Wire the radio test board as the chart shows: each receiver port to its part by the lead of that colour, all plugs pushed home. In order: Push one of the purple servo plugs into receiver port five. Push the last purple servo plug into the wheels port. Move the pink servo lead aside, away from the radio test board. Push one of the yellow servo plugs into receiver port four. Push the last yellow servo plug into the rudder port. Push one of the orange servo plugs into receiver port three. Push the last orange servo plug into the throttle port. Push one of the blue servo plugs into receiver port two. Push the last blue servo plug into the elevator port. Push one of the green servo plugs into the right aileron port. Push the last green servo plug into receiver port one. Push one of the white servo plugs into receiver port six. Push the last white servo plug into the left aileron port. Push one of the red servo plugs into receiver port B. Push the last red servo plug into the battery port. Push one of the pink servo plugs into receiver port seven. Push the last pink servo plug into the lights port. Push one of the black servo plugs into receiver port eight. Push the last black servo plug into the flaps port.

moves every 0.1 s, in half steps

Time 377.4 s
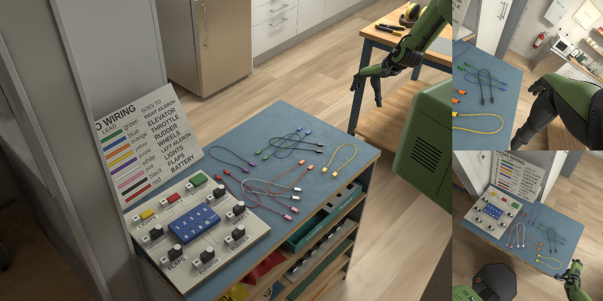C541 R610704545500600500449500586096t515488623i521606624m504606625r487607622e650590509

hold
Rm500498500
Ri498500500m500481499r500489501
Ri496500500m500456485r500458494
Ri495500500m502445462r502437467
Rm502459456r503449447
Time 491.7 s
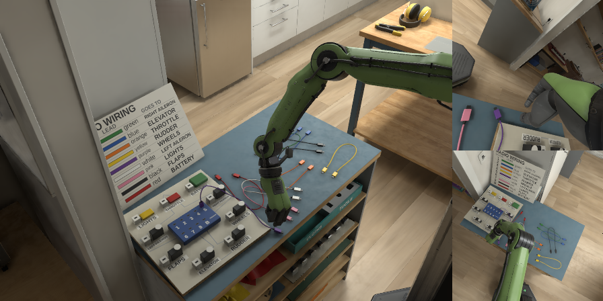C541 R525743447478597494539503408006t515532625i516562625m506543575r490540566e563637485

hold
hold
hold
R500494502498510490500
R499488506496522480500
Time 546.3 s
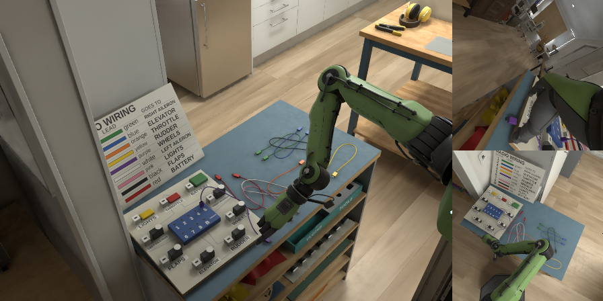C541 R521752440464592514436486425055t515499624i515593625m506543574r490540566e575671511

R489514484494466489500t500510496i500488489
R491514485487470484500t500511490i501487483
R492510489482474483500t501512483i501490486
R493506495480476481500t501509486i501490493
R496502501478478480500t501511491i501490498
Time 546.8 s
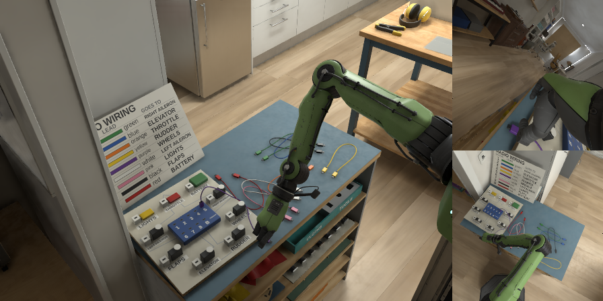C541 R519755437475597496453484413030t517515609i516576608m506543574r490540566e570664508

R499498506479478478500t500510497i501488500
R502494512481480475500t501512499i501495500
R501488518482482473500i501495500
R501486524488486470500t500506500
R499486529496490468500t499496500i500496499
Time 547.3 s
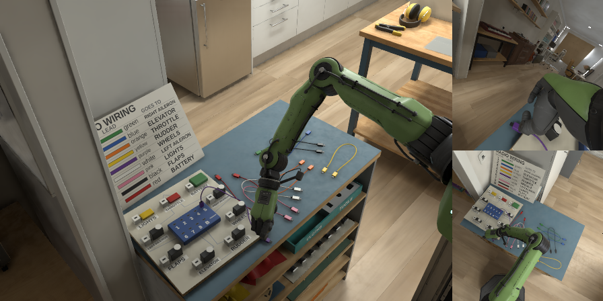C541 R520753441502597478463480409009t517530606i518564608m506543574r490540566e567661506

R495494525509494474500t500500498i501492497m500500498r500500498
R487502519517500480500t501501500i499500500m500501500r500499500
R490504510514502489500i500502501m500500501r500500501
Rt500502500i500501500m500500501r500500501
Rt500501500i500501500
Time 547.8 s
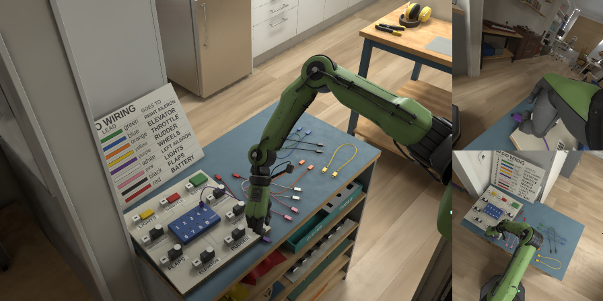C541 R519753445514598486462492408008t518530606i518562607m506543574r490540566e560654499

hold
hold
hold
R500504498
R500516500e500516500
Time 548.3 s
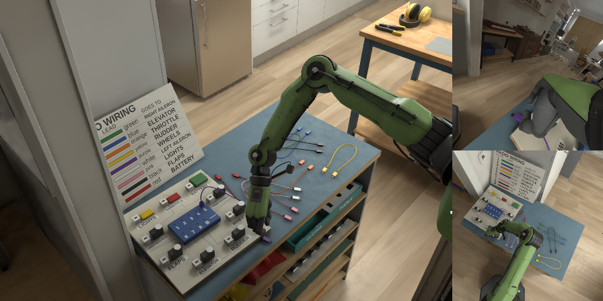C541 R519753445514598486462492408008t518531606i518563607m506543574r490540566e560654499

R500528500e500528500
R500530500e500532500
R500520498e500520500
hold
hold
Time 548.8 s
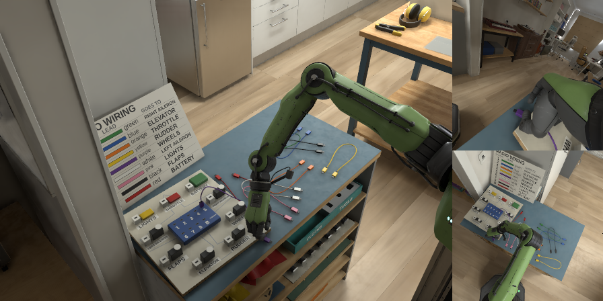C541 R519758445514598486462492408008t518531606i518563607m506543574r490540566e560660499

hold
R500500500
hold
R504508499502506500500
R507520497504516499500
R511528496506522499500
